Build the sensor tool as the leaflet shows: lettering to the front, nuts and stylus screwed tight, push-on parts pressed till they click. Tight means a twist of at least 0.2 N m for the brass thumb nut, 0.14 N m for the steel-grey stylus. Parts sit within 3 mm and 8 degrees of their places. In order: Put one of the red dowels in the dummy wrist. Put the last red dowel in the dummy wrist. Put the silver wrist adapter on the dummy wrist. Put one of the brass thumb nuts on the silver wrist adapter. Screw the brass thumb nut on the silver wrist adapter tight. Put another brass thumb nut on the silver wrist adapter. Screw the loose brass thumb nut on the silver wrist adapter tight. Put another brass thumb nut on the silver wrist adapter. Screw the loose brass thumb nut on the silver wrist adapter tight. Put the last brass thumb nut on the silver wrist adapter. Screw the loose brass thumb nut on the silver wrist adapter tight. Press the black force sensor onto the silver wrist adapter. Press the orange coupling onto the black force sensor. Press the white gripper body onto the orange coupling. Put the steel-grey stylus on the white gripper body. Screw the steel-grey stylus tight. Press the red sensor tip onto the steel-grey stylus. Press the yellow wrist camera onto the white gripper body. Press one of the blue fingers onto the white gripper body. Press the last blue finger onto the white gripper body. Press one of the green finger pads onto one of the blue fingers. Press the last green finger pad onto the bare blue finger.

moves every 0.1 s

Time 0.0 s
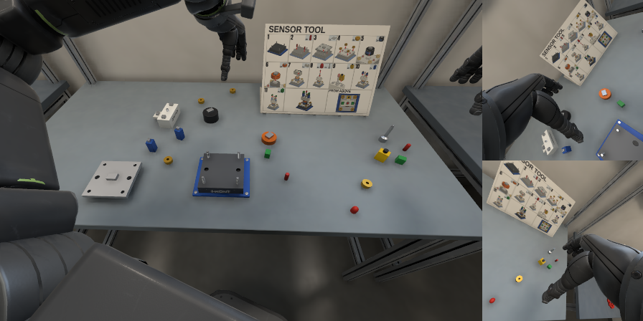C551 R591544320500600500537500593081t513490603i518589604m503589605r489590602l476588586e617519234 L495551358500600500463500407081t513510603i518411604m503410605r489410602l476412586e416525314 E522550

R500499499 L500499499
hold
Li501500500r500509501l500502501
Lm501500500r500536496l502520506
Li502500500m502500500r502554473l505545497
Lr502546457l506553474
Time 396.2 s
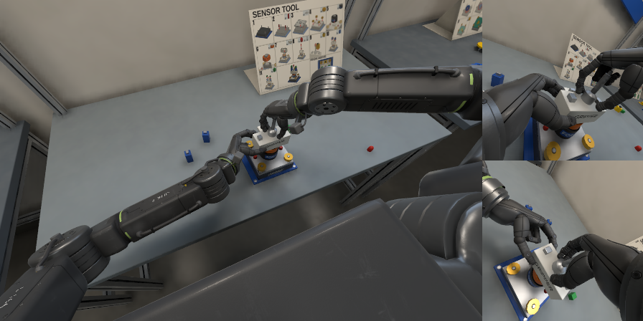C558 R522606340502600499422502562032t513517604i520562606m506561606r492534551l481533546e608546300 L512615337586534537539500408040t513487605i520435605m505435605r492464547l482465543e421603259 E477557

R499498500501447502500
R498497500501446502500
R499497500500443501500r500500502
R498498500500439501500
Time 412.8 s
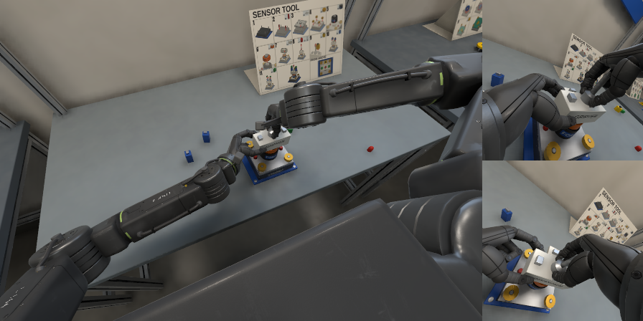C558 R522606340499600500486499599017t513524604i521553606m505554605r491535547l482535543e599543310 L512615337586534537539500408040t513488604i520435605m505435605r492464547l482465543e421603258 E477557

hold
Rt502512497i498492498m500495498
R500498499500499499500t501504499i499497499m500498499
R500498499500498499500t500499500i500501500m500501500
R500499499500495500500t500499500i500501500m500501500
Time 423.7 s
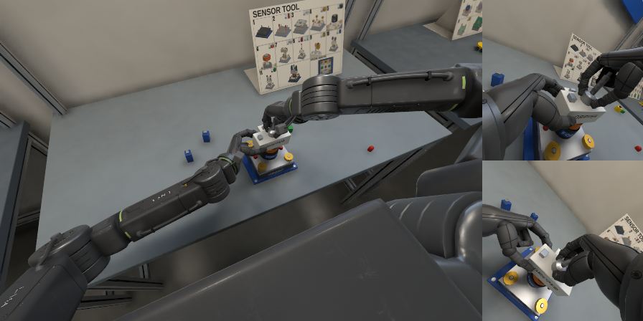C558 R522606340500600499456501590017t513525604i520554605m505555605r491535548l482534544e604545304 L513614337586534537539500408040t512488604i520435605m505435605r492464547l482465543e421603259 E477557

R499498500502535501500r500501499l500501499e476491524
R500498499502519500500
R500498499
hold
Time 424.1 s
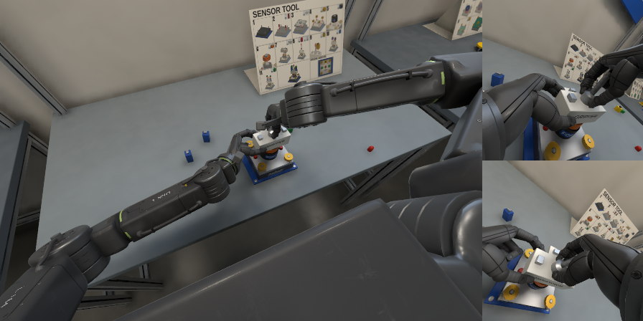C558 R522606340499600500486499599017t513524604i520553605m505554605r492536547l482535543e599543310 L513615337586534537539500408040t512487604i520435605m505435605r492464547l482465543e421603259 E477557

R500498499500501499500
hold
hold
hold
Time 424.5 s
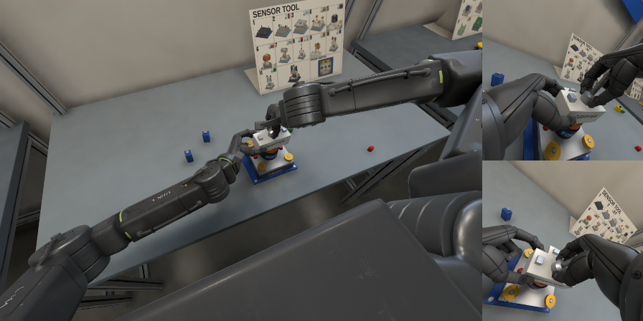C558 R522606340500600500487500599017t513524604i520553605m505554605r492536547l482535543e598542310 L513615337586534537539500408040t512487604i520435605m505435605r492464547l482465543e421603259 E477557

Rt500514496i499493498m500494498
R500498499500499500500t500505499i500498499m500498499
R500498499500498500500t500499500i500501500m500501500
R500499499500494500500t500499500i500501500m500501500
R500499499500481500500t500498500i500502500m500502500
R500499498500466500500t500498500i500502500m500503500
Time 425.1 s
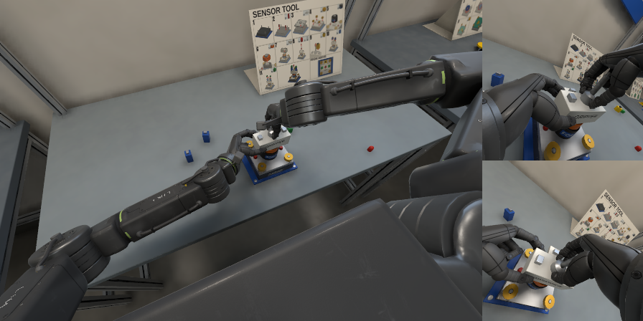C558 R522606340500600500483500599021t513522605i520555605m505555605r492536547l482535543e600543309 L512615337586534537539500408040t512487604i520435605m505435605r492464547l482465543e421603259 E477557

R500499498500452500500t500495500i500506500m500506500r500500501l500500501
R500499498500443500500r500498503l501498502
R500499499501442501500t500497500r500499505l500499504
R500498500501443501500r500499503l500499503
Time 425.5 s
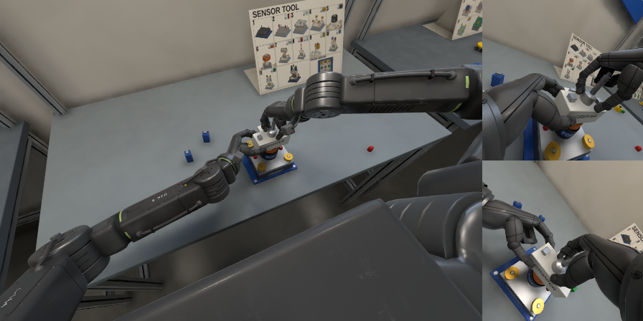C558 R522606340502600499438502579031t513518605i520560605m505561605r492534549l482534544e607545301 L512615337586534537539500408040t512487604i520435605m505435605r492464547l482465543e421603259 E477557

R500498500501446502500r500500502
R499498500501447502500r500501503l500500501
R498498500501446502500m501500500r500500503l500500501
R498497500500443502500
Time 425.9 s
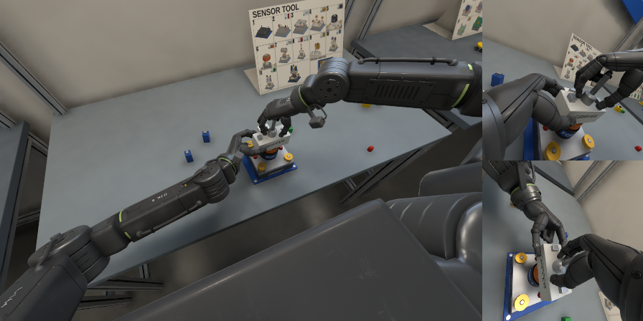C558 R522607340501600500403501524032t513517605i520561605m505562605r492535553l482533547e607545301 L512615337586534537539500408040t512487604i520435605m505435605r492464547l482465543e421603259 E477557

R498498500500439501500r500500502l500500501
R498497499500435501500l501500501
R498498498500432501500r500500501l501500501e460495538
R498498498499431501500l500500501
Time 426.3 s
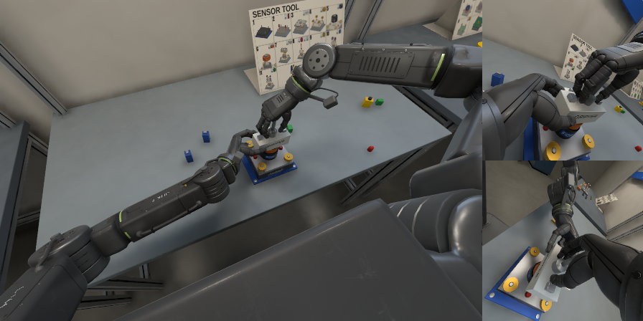C558 R522606340501600501409501458032t513517605i520561605m506561605r492534555l482533548e599544310 L512615337586534537539500408040t512487604i520435605m505435605r492464547l482465543e421603258 E477557

R498498498499431500500l500500501e451489537
R498499498499433500500l500500501e445478535
R498499498499441500500e442462529
R499498499500451499500e443452521
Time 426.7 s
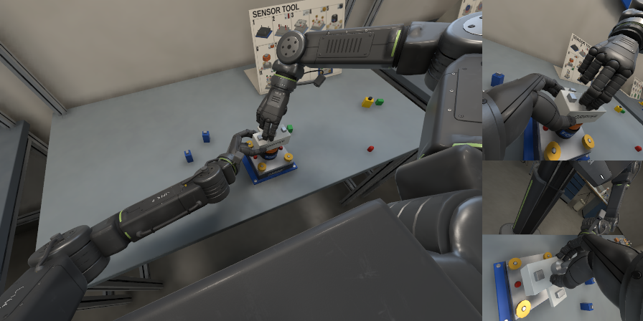C558 R521606340499600500460499408032t513517605i520561605m506561605r492534555l482533549e584539320 L512615337586534537539500408040t512488604i520435605m505435605r492464547l482465543e421603258 E477557

R501498500501467499500l500500501e456461513
hold
hold
hold
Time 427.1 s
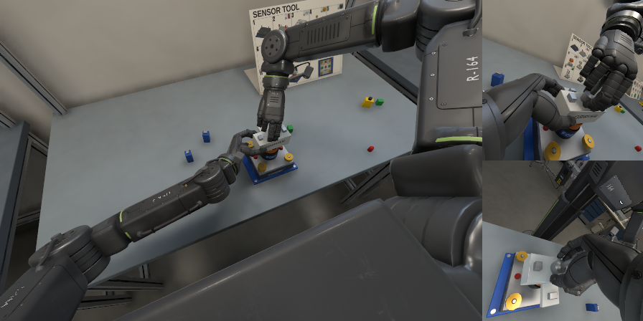C558 R522606340499600500486500401032t513517605i520561605m506561605r492534555l482533550e574529323 L513615337586534537539500408040t512487604i520435605m505435605r492464547l482465543e421603258 E477557

R501499499500499499500
hold
hold
Rt500503500i500498500m500497500
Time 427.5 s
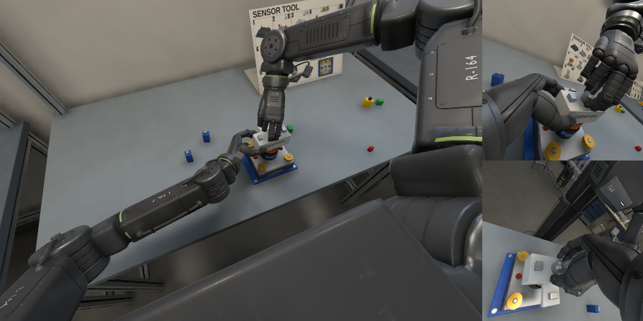C558 R522606340500600500488500401032t513517605i520561605m506561605r492534555l482533550e573529323 L512615337586534537539500408040t512487604i520435605m505435605r492464547l482465543e421603258 E477557

R499499498500501500500t500506500i500495500m500495500
Rm500495500
Rt500505500i500495500m500494500
R500499498500501500500t500505500i500495500m500494500
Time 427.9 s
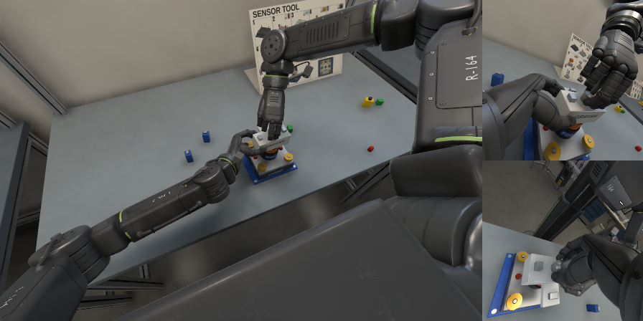C558 R522606340499600500487500401022t513522605i520556605m506556606r492534555l482533550e573529323 L512615337586534537539500408040t512487604i520435605m505435605r492464547l482465543e421603258 E477557

Rt499500500i500495500m500494500
R500499499501502500500m500500499
R500499499501503500500t501511497i499497499m499495497l501500499
R500500499500512500500t502521494i498494498m499491496r500500498l501500498e511507497
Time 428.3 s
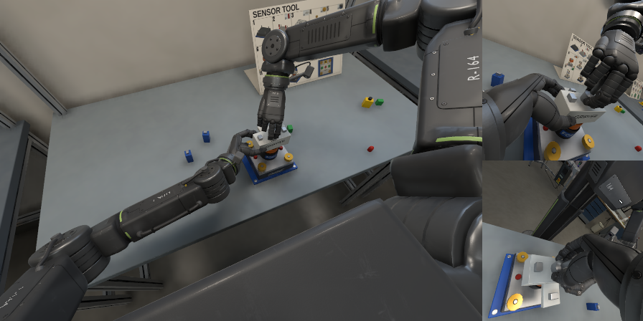C558 R522606340499600500485500401019t513523605i520554606m505555605r492534555l482533550e574529323 L512615337586534537539500408040t512487604i520435605m505435605r492464547l482465543e421603258 E477557

R499500499500522500500t502523493i498492497m499489496e521514494
R499499498500530500500t502517495i499493498m500490497r500500498l500500498
R499499498500534500500t501517494i499492497m500490496r500500498l500500498e531517488
R499499498500536500500t501516495i499493498r500500498e532518486
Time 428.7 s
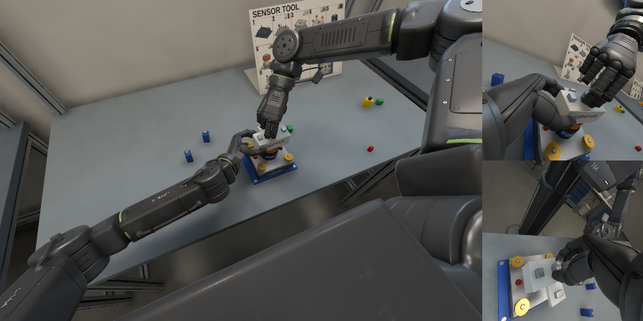C558 R522606340500600500455500411017t513524605i520553605m506555606r492534552l482533547e581533321 L512615337586534537539500408040t512487604i520435605m505435605r492464547l482465543e421603258 E477557

R499499498500535500500r500500498l501500498e533521484
R499499499500526501500r500500498
R500499499500515501500
Rt503518494r500500498l500500498
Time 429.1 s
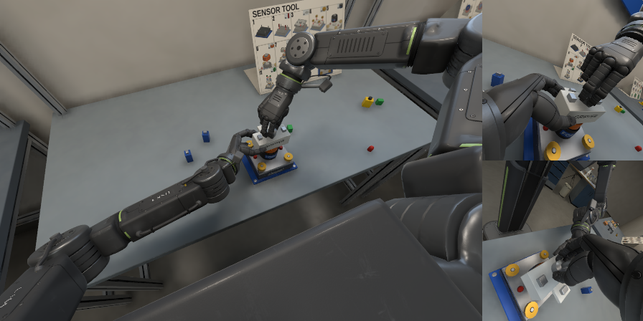C558 R522606340500600500433500426018t511524604i520553605m506555606r492534550l483533546e589538317 L512614337586534537539500408040t512487604i520435605m505435605r492464547l482465543e420603259 E477557

R499499499t504520493i498492497m499488495r500500498
Rt505522492i498491497m499487495
Rt505523491i498490496r500501498l500501499
R499499499500502500500
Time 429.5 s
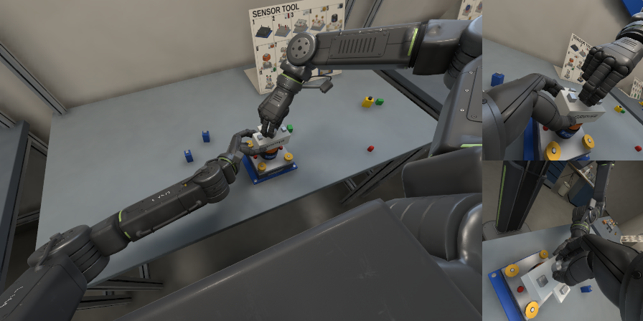C558 R522606340499600500432500426017t512524604i520553605m506555606r492534548l482534544e590538316 L512614337586534537539500408040t512487604i520435605m505435605r492464547l482465543e421603259 E477557

R499499499500509500500e507506496
R499499499500518500500
R499499498500525500500
R499499498500528500500
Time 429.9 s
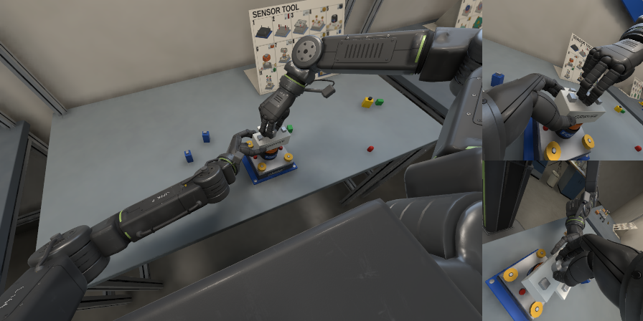C558 R522606340500600500422500437017t511525604i521553605m506555606r492535548l482534544e593540314 L512615337586534537539500408040t512487604i520435605m505435605r492464547l482465543e421603258 E477557

R499499498500521500500t506522492m499486494r499501499l500501499 Lt504464489
hold
hold
Rt509522492i498491497m498486494
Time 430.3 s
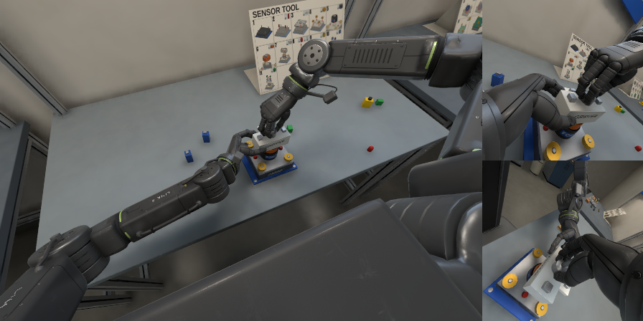C558 R522606340500600500412500452017t509525604i521552604m506555606r491536547l482535543e597541311 L512615337586534537539500408040t513488604i520435605m505435605r492464547l482465543e421603258 E477557

hold
hold
R499499499500512500500e507505494
R499499499500521500500t510523491r500501500
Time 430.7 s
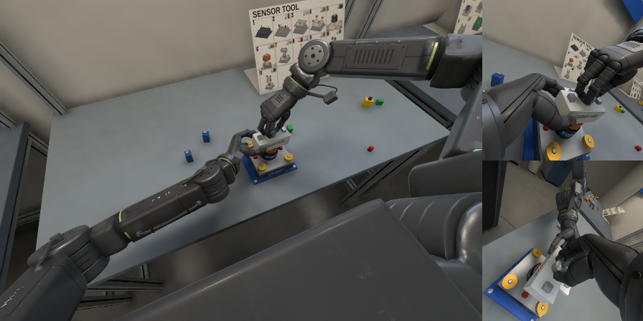C558 R522606340500600500410500456016t510525604i521552604m505554605r491536547l482535543e597541311 L512614337586534537539500408040t513488605i520435605m505435605r492464547l482465543e421603258 E477557

R499498499501521500500
hold
hold
R499499499500503500500
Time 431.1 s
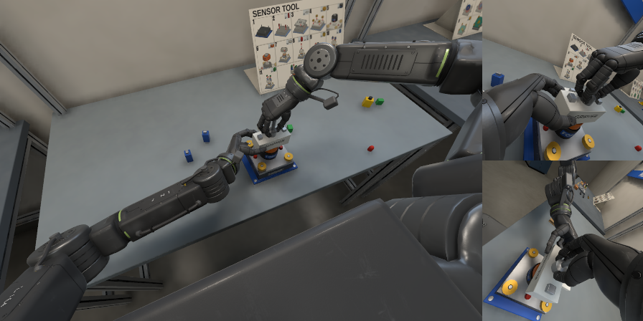C558 R522606340500600500405500470016t510525604i521552605m505554605r491536547l482535543e600542308 L512614337586534537539500408040t513488605i520435605m505435605r492464547l482465543e420603259 E477557

hold
hold
Rt511523491i497490496
R499499498500502500500
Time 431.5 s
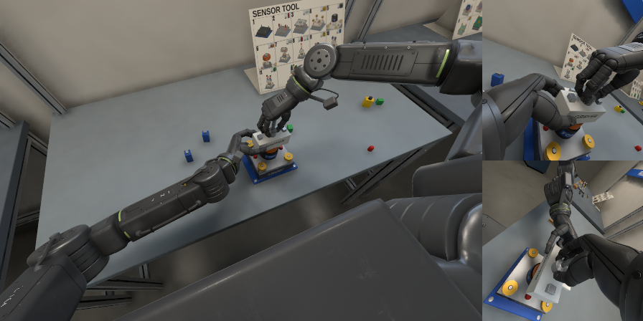C558 R522606340500600500404500471016t510525604i521552605m505554605r491536547l482535543e601542308 L512614337586534537539500408040t513487605i520435605m505435605r492464547l482465543e420603259 E477557

R499499498500512500500
R499499499500521500500
R499498499500520501500
Rt512523491i497490497
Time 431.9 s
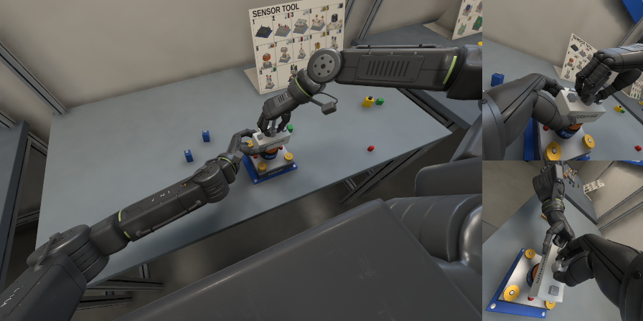C558 R521606340500600500401500485016t510524604i521552604m505554605r491536547l482535543e603543306 L512614337586534537539500408040t513487605i520435605m505435605r492464547l482465543e420603259 E477557

hold
R499499499501503500500
hold
hold
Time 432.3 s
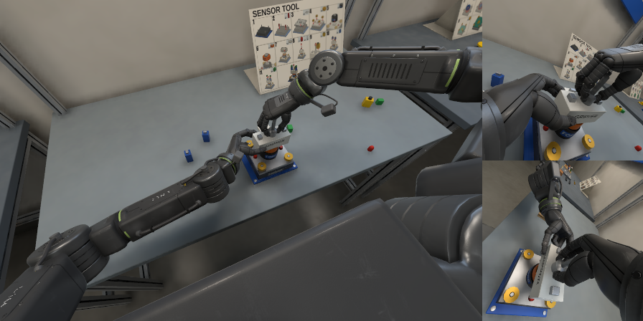C558 R521606340499600500400499490017t511524604i520553605m505554605r491536547l482535543e604543305 L512614337586534537539500408040t513487605i520435605m505435605r492464547l482465543e420603259 E477557

hold
R500499499500500500500t509518494i498492497m500490496
Rt503506499i499497499m500497499
R500499499500499499500t500499500i500501500m500501500
R500499499500498499500t500499500i500501500m500501500
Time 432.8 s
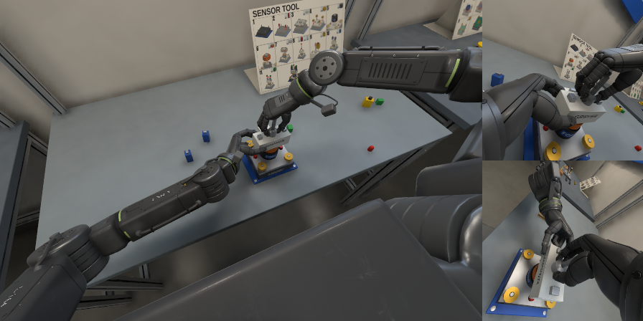C558 R522606340499600500401499490019t510523604i520554605m505555606r491536547l482535543e604543305 L512614337586534537539500408040t513487605i520435605m505435605r492464547l482465543e421603259 E477557

Rt501498500i500502500m500502500
R499499499500498500500t501498500i500502500m500502500
Rt501494500i500505500m500505500r500499501l500499501
Rt501495500i499507500r500500503
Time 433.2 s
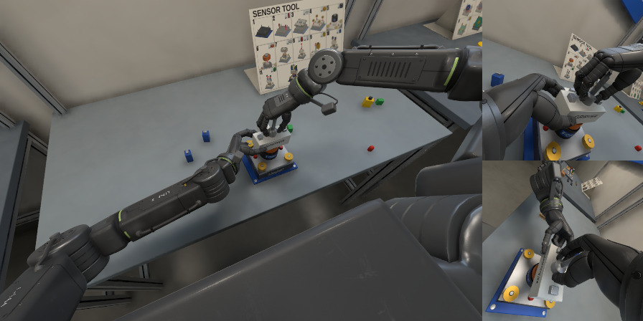C558 R522606340500600500401500488023t511521604i520557605m505558606r491536547l482535543e603543305 L512614337586534537539500408040t513487605i520435605m505435605r492464547l482465543e421603259 E477557

Ri500505500r500499504l500498504
Rt501499500i500502500r500497504l500499503
Rr500498505l501499505
Ri500499500
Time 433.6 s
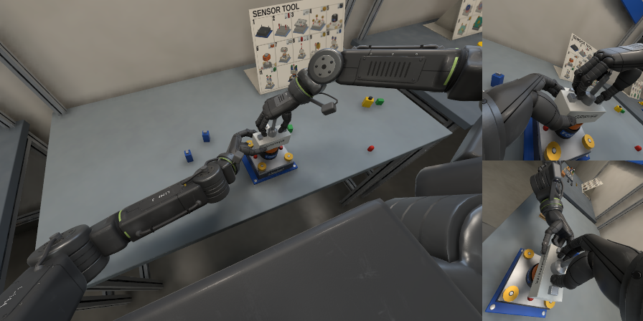C558 R521606340500600500401500487032t512517604i520562605m505562606r491533552l482533547e603543305 L512614337586534537539500408040t513487605i520435605m505435605r492464547l482465543e421603259 E477557

Rt501504500i500498500m500496499r500500503l501500504
Rt500505500i500495500m500494499r500500502l500500502
R500500498t500505500
Rt500504500i500496500m500495500
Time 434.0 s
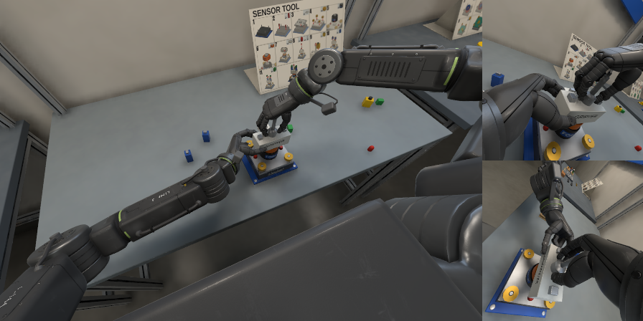C558 R522606340500600500401500487024t512521604i520558605m505557605r491534555l482533550e603543305 L512614337586534537539500408040t513487605i520435605m505435605r492464547l482465543e421603259 E477557

R500499498500501500500t500504500i500495500m500496500
R500499498t500499500m500501500
R500499498500502500500t500499500i500495500
Rt501508498i499497499m500496498r500500499l500500499
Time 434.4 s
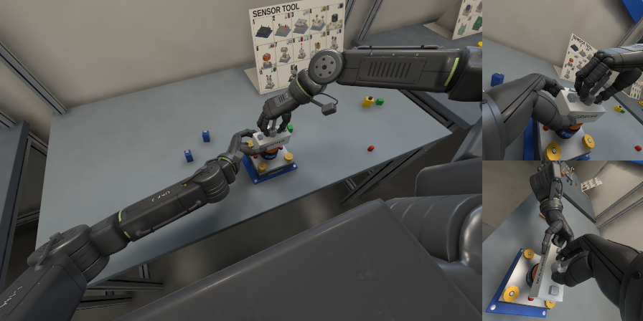C558 R522606340500600500401500488022t512521605i521555606m505556605r491534556l482533550e604543305 L512614337586534537539500408040t513488605i520435605m505435605r492464547l482465543e421603259 E477557

R500499498500503500500t502516496i498494498m500492498r500500497l501500498
R500499498500512500500t501511497i499496498m500494498
R499499499500522500500t501512497i499494498m500493498l501500498
R499499499500521500500t501514496i499493498m500492497r500500498l501500498
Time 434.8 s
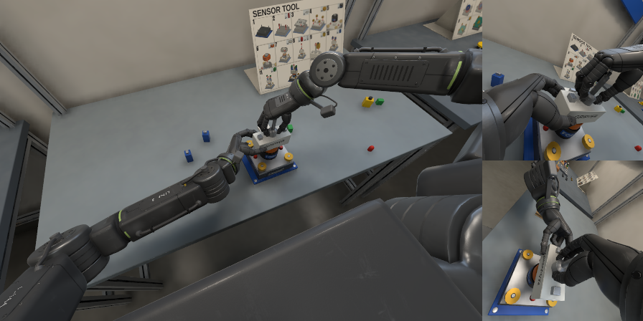C558 R522606340500600500400500499019t512524604i520555605m505556605r492533553l482533548e605543304 L512614337586534537539500408040t513487605i520435605m505435605r492464547l482465543e421603259 E477557

Rt502515496m500491497r500500498
R499499499501506500500r500500498l500500498
Rt504516495r500500498l500500498
R500499499t504518494i499492498m499489496r500500498
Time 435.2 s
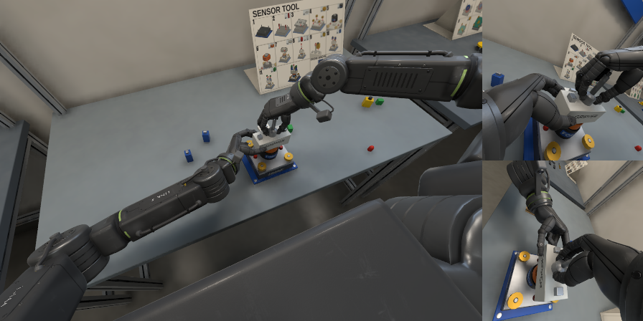C558 R521606340500600500401500510018t511524604i520554605m506555605r492533551l483533546e606544302 L512614337586534537539500408040t513487605i520435605m505435605r492464547l482465543e421603259 E477557

Rt505521492i499491497m499488495r500500498l500500498
R500499499500502500500i498491497r500501498
R500499499500511500500t505521492l500501499
R499499499500520500500l500501499
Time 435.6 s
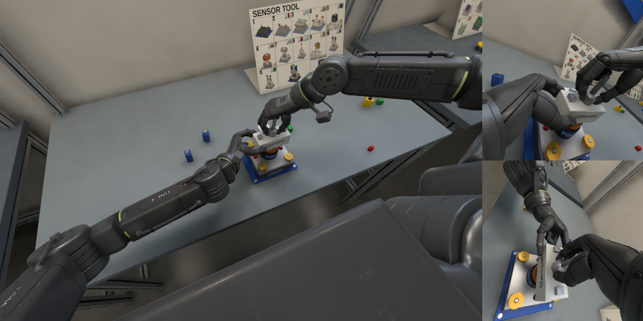C558 R522606340500600500401500513017t511525604i520554605m505555605r492534548l482533544e606544302 L512614337586534537539500408040t513487605i520435605m505435605r492464547l482465543e421603259 E477557

R499499499500520500500
hold
Rm499488495r500501499l500501499
hold
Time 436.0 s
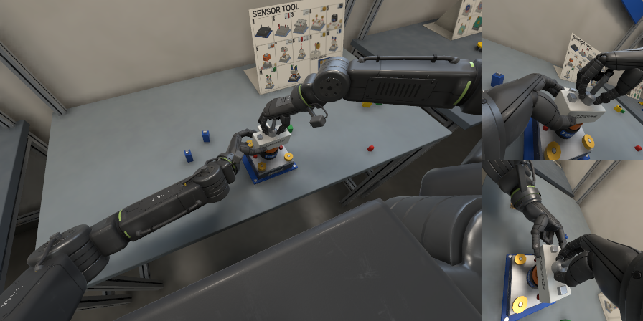C558 R522606340500600500405500530017t509525604i520553605m505555605r492535548l482535543e607544300 L512614337586534537539500408040t513487605i520435605m505435605r492464547l482465543e421603259 E477557

hold
Rt508521493r500501499
R500499499501502500500
R500499499500511500500
R500499499500520500500
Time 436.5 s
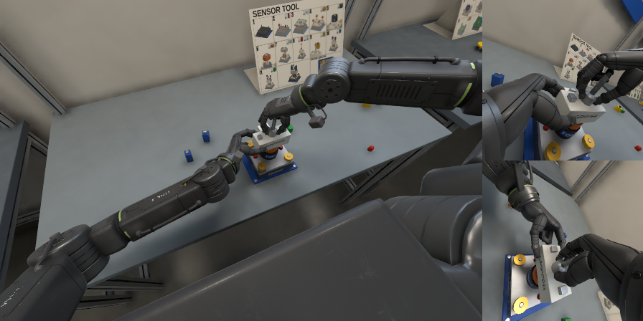C558 R522606340500600500406500535016t509525604i520553605m504555605r492536547l482535543e608545300 L512614337586534537539500408040t513487605i520435605m505435605r492464547l482465543e421603259 E477557

R499499499500520500500t509521492
hold
Rt512521493i498491497
hold
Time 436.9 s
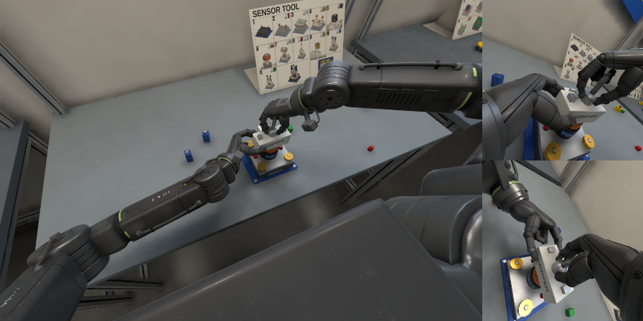C558 R521606340500600500412500548016t508525604i520553605m504555605r492536547l482535543e608545299 L512614337586534537539500408040t513487605i520435605m505435605r492464547l482465543e421603259 E477557

hold
hold
R500499499500512500500t513522492m500488495
R500499499500521500500
R500499499500522500500
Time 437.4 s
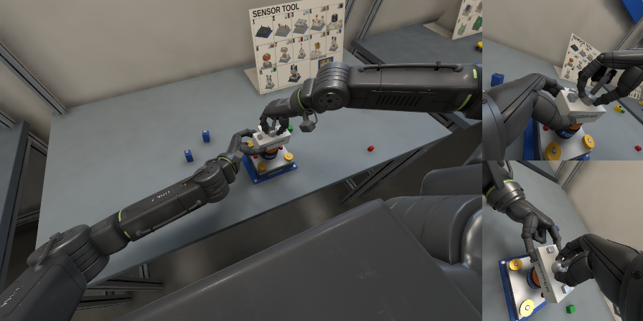C558 R522606340500600500417500555016t509525604i521554605m505554605r492536547l482535543e608545299 L512614337586534537539500408040t513488605i520435605m505435605r492464547l482465543e421603259 E477557

Rt514521491i498490496
hold
hold
hold
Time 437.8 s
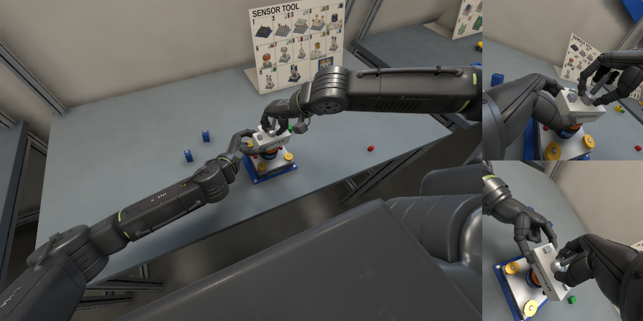C558 R522606340500600500424500565016t509526603i521554605m505553604r492536547l482535543e608545299 L512614337586534537539500408040t513488605i520435605m505435605r492464547l482465543e420603258 E477557

hold
Rt511516495i498491498m500493497
Rt504505499i499497499m500497499
R498498497500499500500t500499500i500501500m500501500
Rt500499500m500501500
Rt501498500i500502500m500502500
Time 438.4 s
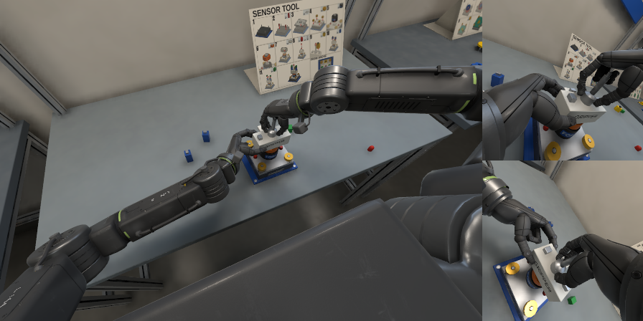C558 R522606340500600500423500564020t508523604i521556605m505555605r492536547l482535543e608545299 L512614337586534537539500408040t513488605i520435605m505435605r492464547l482465543e420603259 E477557

R499499498501499500500t501498500i500503500m500502500
Rt502495500i500506500m500505500r500499501l500500501
Rt504494500i499504500m500506500r500498503
Rr500499505l500499503
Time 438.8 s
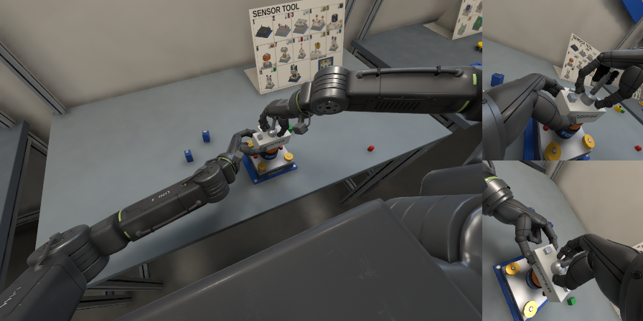C558 R521606340500600501423499564030t510518604i521561605m505560605r492534548l481535543e608545299 L512614337586534537539500408040t513488605i520435605m505435605r492464547l482465543e421603259 E477557

Rt503498501r500499504l501498505
hold
Ri500501501r500501503l500500503
R500498498r500501503l500500501 Lt502472493i499516497m500515496
R500492498r500500503l500500501 Lt500490499i500505499m500505499
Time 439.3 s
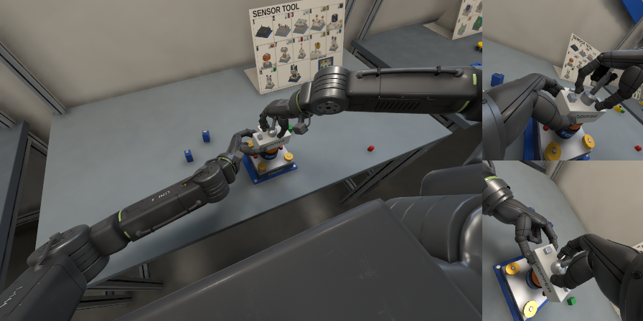C558 R521606340500600501423499564032t512517605i520562606m505562605r492535553l482533548e608545299 L512614337586534537539500408040t513488605i520435605m505435605r492464547l482465543e421603259 E477557

R500484498l500499502 Lt500501500i500499500m500499500
R500473498l500500501 Lt500501500i500499500m500499500
R500465498l500500501 L499498498t500501500i500498500m500498500
R499459499 L491495495t500502500i500498500m500498500
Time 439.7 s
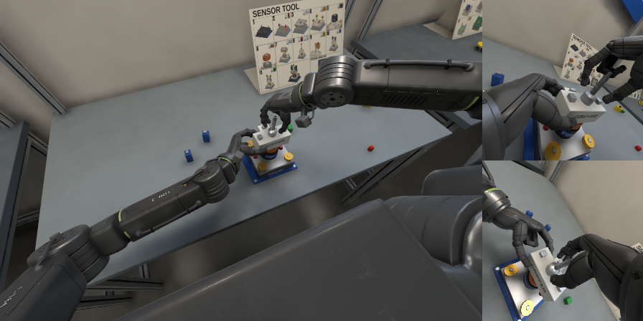C558 R522601340500600501423499564032t512517605i520562606m505562605r492534555l482533550e609545298 L512614337586534537539500408044t512490605i520433605m505433605r492464547l482465543e421603259 E477557

R500458499 L482492491t500506499i500495500m500495500r500501501l500501501
R507463499499499500500 L473489488t500510500i499489500m500489500l500500502
R518471500 L469487486t500510500i499488500m500489500r500502505l500501503e470488489
R536485502500497500500 L466486489499502503500t500506500i500493500m500493500r500501504l501502505
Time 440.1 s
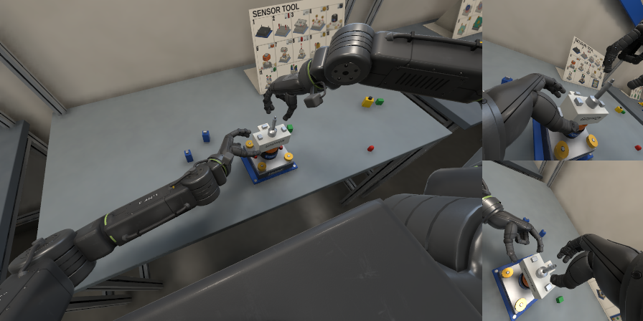C558 R524588340500600500423499563032t512517605i520562606m505562605r492534555l482533550e611544296 L506612334586535537539500408063t512498605i520423605m505423606r492465548l481465545e414601256 E477557

R552499505500496500500 L463485492497503507500i500499500
R563512507500495500500 L454486494495505512500r500500502l500500502
R568520507500495499500 L443488495494506516500r500500502l500500501e447440500
R568525507500496499500 L433490495493507519500l500500502
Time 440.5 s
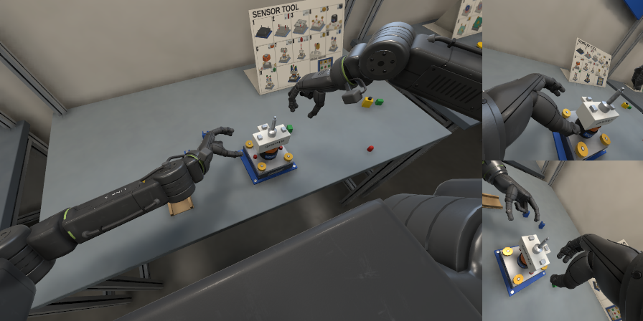C558 R538589343499600500420499560032t512517605i520562606m505562605r492534555l482533550e617552282 L495608332584542533536500407067t512500604i520421605m505421606r492466552l482467548e400590256 E477557

R568527506500496499500e510525460 L428491495493508521500r500500502
R568529506500496499500 L426492494493508521500r500500502
R568531506500495499500 L426493494493509522500
R567533506500495499500 L427494494494509522500r500500501e472426483
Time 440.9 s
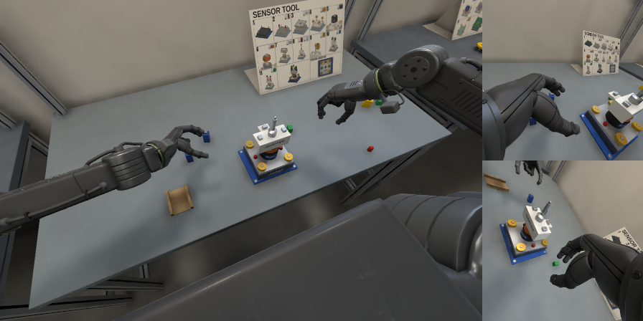C558 R563599345499600500417499556032t512517605i520562606m505562605r492534555l482533550e621560270 L470607330574564521527500404066t512500604i520422605m505421606r492466555l482467550e386568252 E477557

R566533506500495499500 L427495495494508522500r500500501e479426484
R565534506500496499500 L427496495495508523500
R565534507500496499500 L426497495495508523500
R565535507500496499500 L426497495496508523500
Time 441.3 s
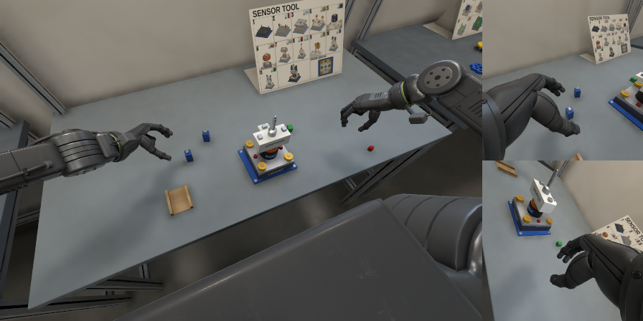C558 R583609348499600500414499552032t512517605i520562606m505562605r492534555l482533550e621562266 L447606328558581511519500402066t512500604i520422605m505421606r492466555l482467550e380546246 E477557

R564536507501496499500e497503509 L426497495497508523500e496461481
R563537506501496499500 L427498495497508523500e493481478
R559538506501496499500e496494523 L427500494497508523500e491497476
R550535504500496499500e496487527 L428502493497508523500e490506476
